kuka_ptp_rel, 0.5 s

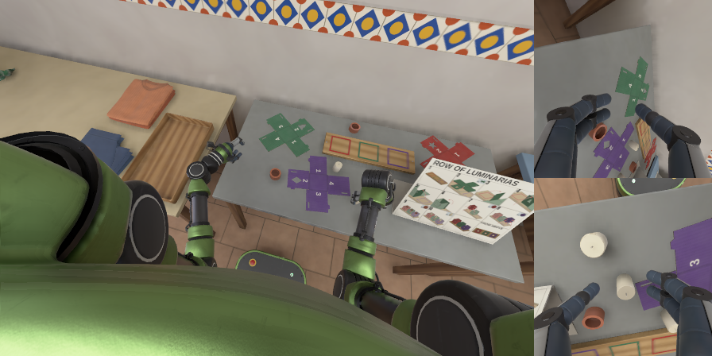R joints 4 0 102 -36 -95 -94, 478 -305 97, 10 6 -99, 6 100 7, 64, tips 0 -41 145, 12 40 147, -12 40 146. L joints 25 -13 105 88 -47 88, 552 273 173, 73 -22 -65, 58 -30 76, 33, tips 0 26 146, 12 -24 146, -12 -24 146. Torso joints 723. Base. Camera 93 17 908, 43 12 -90, 27 -96 0

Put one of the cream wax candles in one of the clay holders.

R: PTP_REL {A1 2.76, A2 -3.40, A3 3.52, A4 -2.07, A5 1.84, A6 -8.56}
R: GRIP(64.0)
L: PTP_REL {A1 -0.03, A2 0.06, A3 -0.08, A4 -0.02, A5 0.03, A6 0.01}
L: GRIP(32.3)
